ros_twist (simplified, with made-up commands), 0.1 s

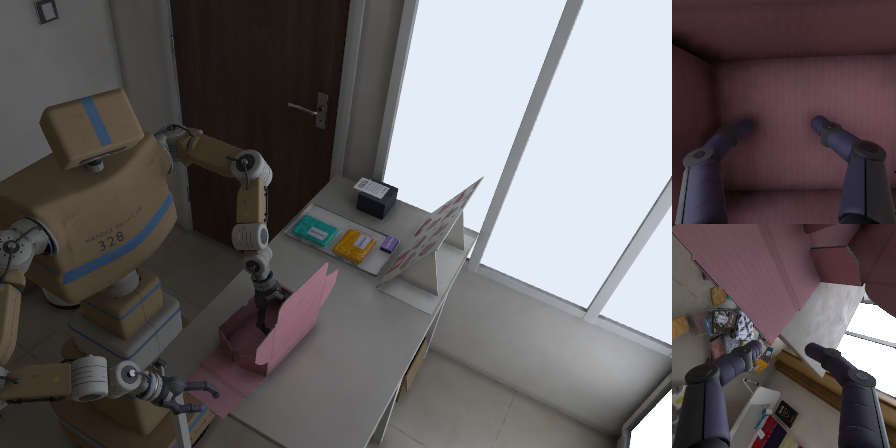R 515 -216 61, 51 52 -68, 48 49 73, 44, tips 0 -30 146, 0 30 147. L 520 95 26, 30 -3 -95, -11 -99 -1, 61, tips 0 37 147, 0 -41 147. Base. Camera 1019 -741 1297, -29 69 -66, 88 47 10

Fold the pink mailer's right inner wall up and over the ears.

right_twist: {linear: {x: -0.035, y: 0.028, z: 0.001}, angular: {x: 0.00, y: 0.00, z: -0.11}}
right_gripper: {position: 0.044}
right_thumb: {thumb_x: 0.000, thumb_y: 0.000, thumb_z: 0.000}
right_index: {index_x: 0.000, index_y: 0.000, index_z: 0.000}
left_twist: {linear: {x: 0.000, y: 0.014, z: -0.062}, angular: {x: 0.00, y: 0.00, z: 0.00}}
left_gripper: {position: 0.054}
left_thumb: {thumb_x: 0.000, thumb_y: 0.081, thumb_z: 0.020}
left_index: {index_x: 0.000, index_y: -0.107, index_z: 0.034}
cmd_vel: {linear: {x: 0.000, y: 0.000}, angular: {z: 0.00}}
